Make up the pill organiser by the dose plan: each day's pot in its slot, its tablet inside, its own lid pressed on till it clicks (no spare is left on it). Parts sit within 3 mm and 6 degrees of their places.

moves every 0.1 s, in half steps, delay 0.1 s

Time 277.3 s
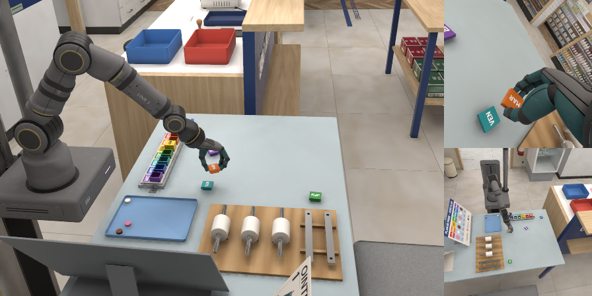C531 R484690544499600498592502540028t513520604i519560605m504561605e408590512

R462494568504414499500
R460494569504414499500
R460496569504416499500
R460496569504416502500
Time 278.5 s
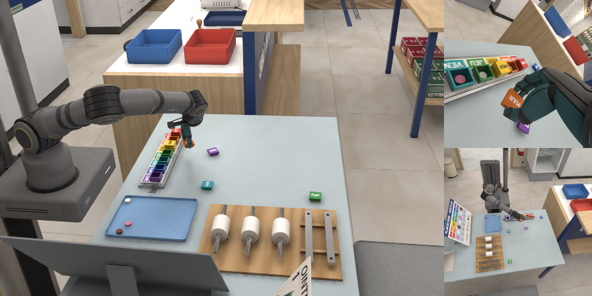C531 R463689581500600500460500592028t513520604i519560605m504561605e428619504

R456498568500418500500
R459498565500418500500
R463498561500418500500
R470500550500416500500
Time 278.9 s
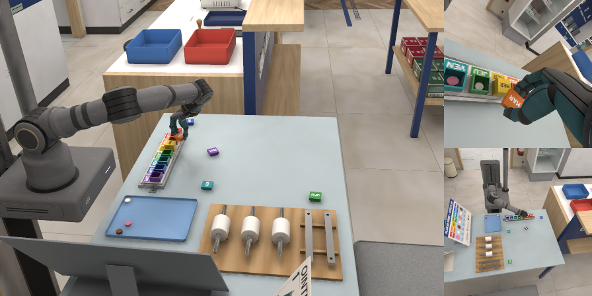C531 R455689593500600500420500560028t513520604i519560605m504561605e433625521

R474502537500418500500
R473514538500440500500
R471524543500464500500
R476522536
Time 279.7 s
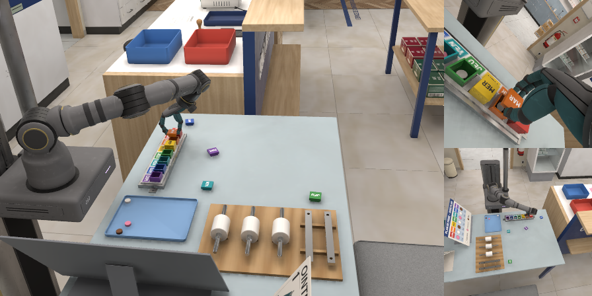C531 R448693605500600500401500517028t513520604i519560605m504561605e432632540

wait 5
R500504497
R502508496500502500500
R500512494
R499512496
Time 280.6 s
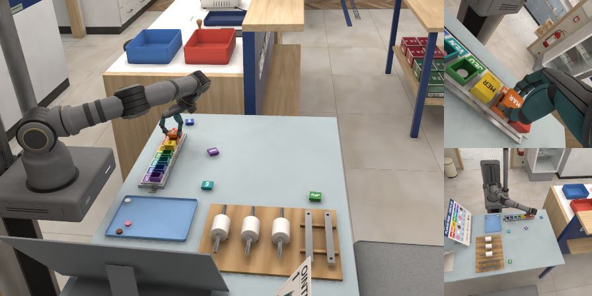C531 R449694605500600500402500517028t513520604i519560605m504561605e433633540

R499514496
R500514497
R500512497
R500512500
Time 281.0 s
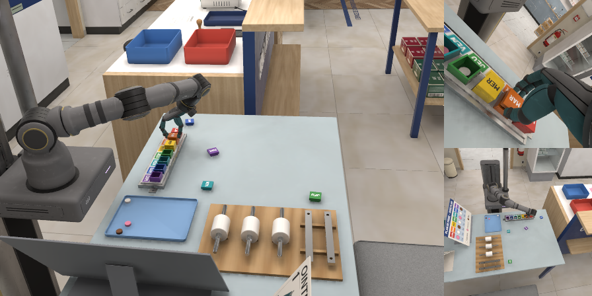C531 R448697605500600500402500518028t513520604i519560605m504561605e433634540

R499512499t504527490i498480494
R499512499
R500516497
R501520499
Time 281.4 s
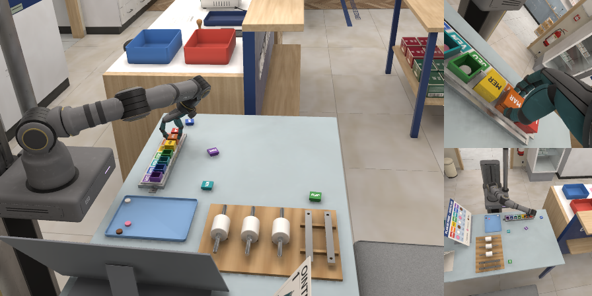C531 R448698605500600500402500518028t513519604i518560605m504560604e433634540

R501522499
R501522499
R501498499
R501498499
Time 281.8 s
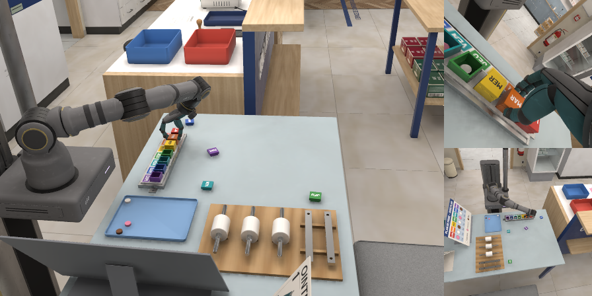C531 R448698605500600500402500517028t513519604i518559605m504560604e433635540

hold
hold
Rt502528490i499481494
hold
R501498499
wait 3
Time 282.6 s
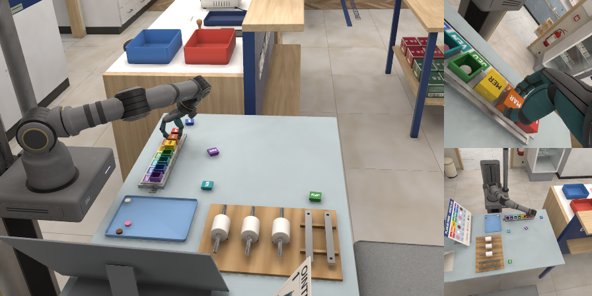C531 R448698605500600500402500517028t512519604i517560605m503560604e433634540

R500500497t502518496i500488498m500495499
Rt500503500i500498500m500499500
Rt500499500i500501500m500501500
Rt500499500i500501500m500501500
Rt500499500i500502500m500502500
Rt500498500i500502500m500503500
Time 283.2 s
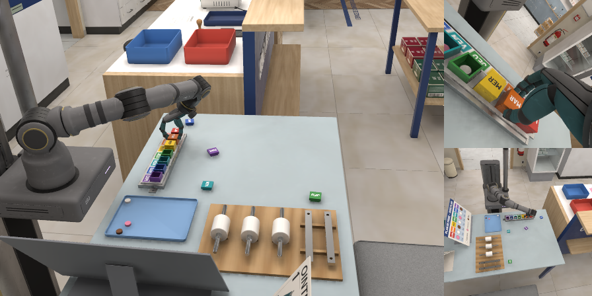C531 R448698605500600500402500518032t512517604i517562605m503562605e433634540

Rt500494500i500505500m500506500
Rm500504500
Rt501497500i501502500m500501500
hold
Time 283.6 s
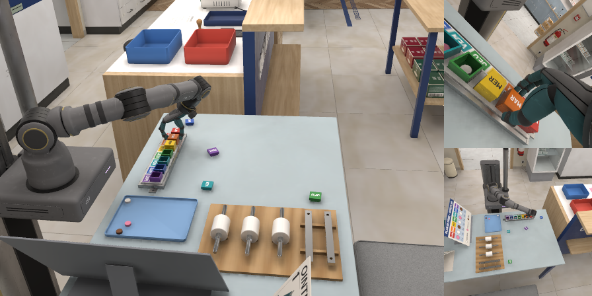C531 R448698605500600500402500518042t512512604i517566605m503567605e433634540

R500488500t501496500i501504500m500503500
R501462507t500494500i500506500m500506500
R505444517500508500500t500495500
R509448533500530500500
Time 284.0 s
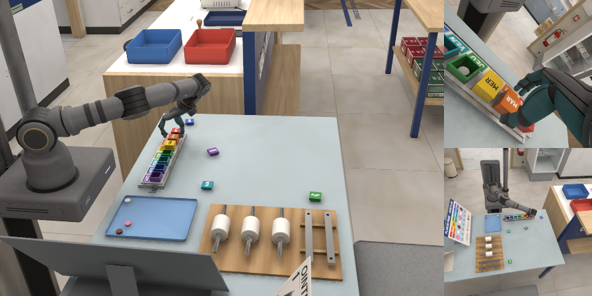C531 R449693606500600500402500519051t513508604i518571605m503571605e432632541

R512466549500550500500
R517482566500566500500
R519492577500572500500
R522496583501576499500
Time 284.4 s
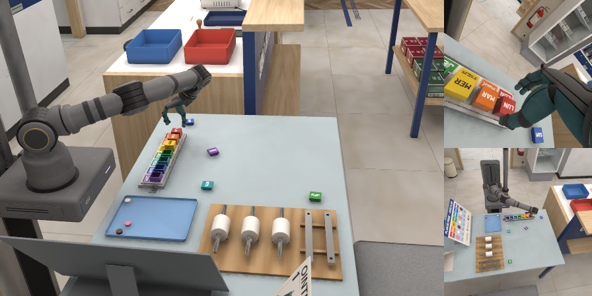C531 R452689617500600499414500551052t513507604i518572605m503572605e431631543

R522496586501578499500
R523496584501578499500
R522496586501578499500
R522496586501578499500
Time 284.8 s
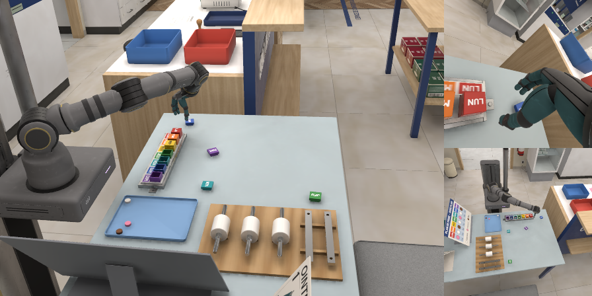C531 R456688632500600499447501585052t513507604i518572605m503572605e429630548

R522496583501574499500
R520496574503568497500
R516496559503554497500
R510496534503532497500
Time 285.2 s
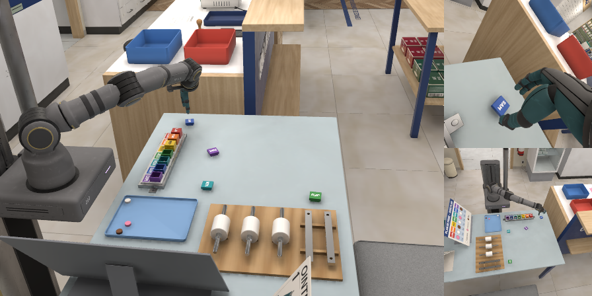C531 R459688646500600499486501599052t513507604i518572605m503572605e425628554

hold
hold
hold
R499500499500500500500
hold
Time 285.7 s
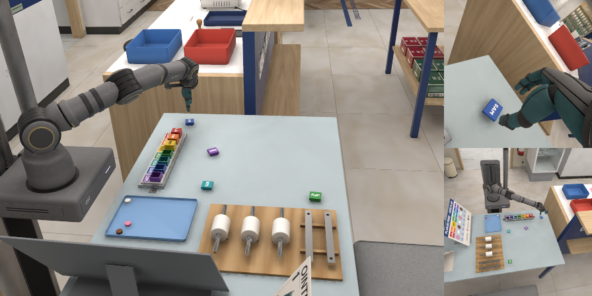C531 R460688648500600500492500600052t513507604i518572605m503572605e425627556

R499508499
R499532499
R499554499t500502500
R499570499t500508500i500496500m500498500
R499570499t500502500i500499500m500499500
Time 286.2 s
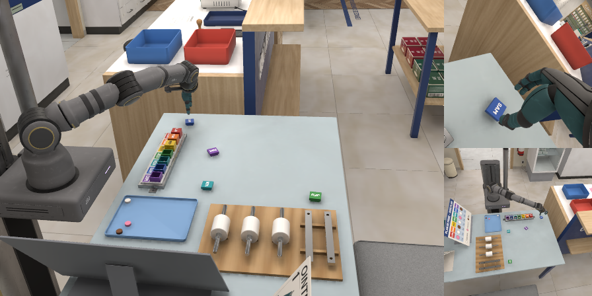C531 R460692648500600500492500600052t513507604i518572605m503572605e425630556

R499560499t500506500i500497500m500498500
R500542497t500498500i500499500m500498500
R500522497
hold
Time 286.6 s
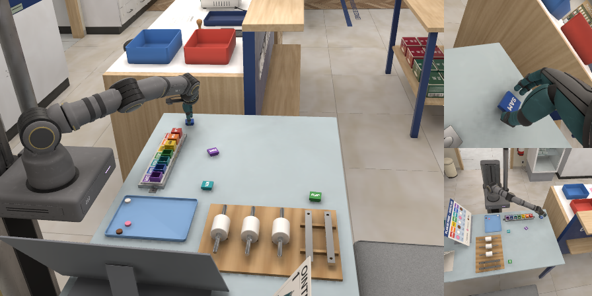C531 R459704648500600500492500600045t513512604i518569605m503570605e425636557

hold
Rt500505500i500496500m500496500
Rt500510500i500490500m500490500
Rt500512500i500488500m500488500
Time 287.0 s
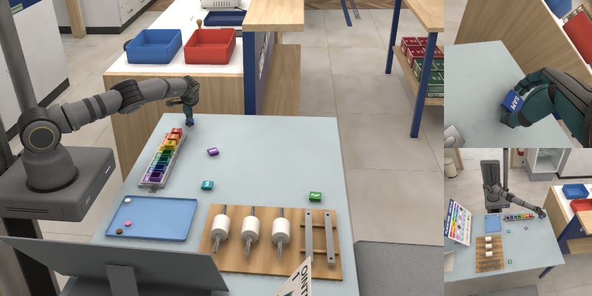C531 R459705648500600500492500600043t513512604i517567605m503568605e425636557

Rt500507500i500492500m500492500
Rt500506499i500497499m500499500
Rt501518495i500491497m500498498
Rt503528490i500484495m500494497
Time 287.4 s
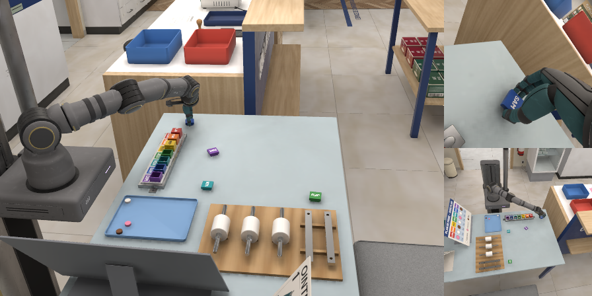C531 R459705648500600500492500600030t513517605i518561605m503561605e425636557

Rt503527490i499482495m500492497
Rt503527490i499480494m501489497
hold
Ri500479494
